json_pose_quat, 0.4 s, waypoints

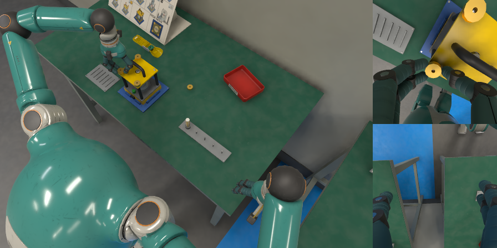R 322 -427 203, 1 1 -100, 0 100 1, 126, tips 0 -75 146, 12 74 147, -12 74 147. L 422 256 152, -1 0 -100, 46 -89 0, 20, tips 0 19 145, 12 -18 146, -12 -18 146. Base. Camera 97 -376 968, 33 31 -89, 65 -76 -2
{"right": {"position": [0.322, -0.427, 0.203], "rotation": [0.004, 0.001, 1.000, 0.004], "gripper": 0.126, "thumb": [0.000, -0.075, 0.146], "index": [0.012, 0.074, 0.147], "middle": [-0.012, 0.074, 0.147]}, "left": {"position": [0.422, 0.256, 0.152], "rotation": [0.001, 0.972, 0.234, -0.004], "gripper": 0.020, "thumb": [0.000, 0.019, 0.145], "index": [0.012, -0.018, 0.146], "middle": [-0.012, -0.018, 0.146]}, "base": [0.000, 0.000, 0.000]}

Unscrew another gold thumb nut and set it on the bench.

{"left": {"position": [0.420, 0.256, 0.152], "rotation": [0.002, 0.981, -0.194, -0.001], "gripper": 0.021, "thumb": [0.000, 0.018, 0.145], "index": [0.012, -0.020, 0.146], "middle": [-0.012, -0.020, 0.146]}}
